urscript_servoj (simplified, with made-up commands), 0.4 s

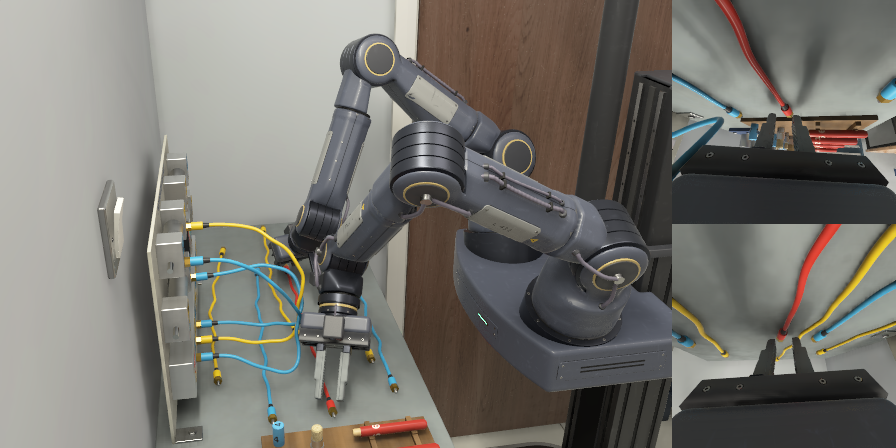R joints -12 55 -2 103 98 -63 -31, 498 -252 29, 22 -67 -71, 95 31 0, 23. L joints -4 60 20 103 -88 82 155, 479 193 30, 22 68 -70, -95 31 0, 23. Torso joints 504. Base. Camera 617 1055 727, -15 -89 -42, -99 17 0
right: servoj([-0.2131, 0.9627, -0.0415, 1.7966, 1.7115, -1.1041, -0.5420])
right: rq_move(202)
left: servoj([-0.0660, 1.0556, 0.3420, 1.7953, -1.5323, 1.4285, 2.7045])
left: rq_move(202)
set_torso([0.504])
set_base([0.000, 0.000, 0.0000])

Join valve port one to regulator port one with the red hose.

right: servoj([-0.2066, 1.0057, -0.0505, 1.7850, 1.6892, -1.0872, -0.5077])
left: servoj([-0.0515, 1.1002, 0.3399, 1.7816, -1.5582, 1.4255, 2.7284])
